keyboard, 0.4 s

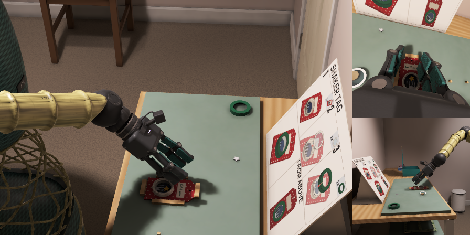R -19 1008 1001, 73 66 -19, -26 1 -97, 44. Camera 1092, -2 65 76, 100 3 0

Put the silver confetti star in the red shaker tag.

> d80 r2 w48 q12 l1
